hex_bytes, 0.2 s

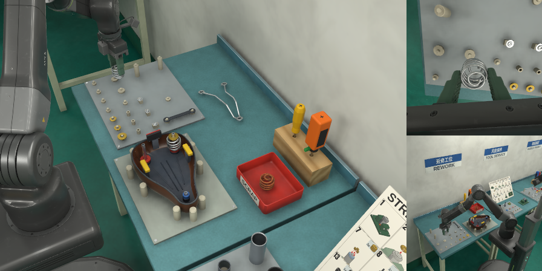R -304 888 1190, 0 100 0, 63 0 -77, 41. Base. Camera 1002, -1 72 70, 100 1 0

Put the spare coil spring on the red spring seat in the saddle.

762975679800800800BA7800800800
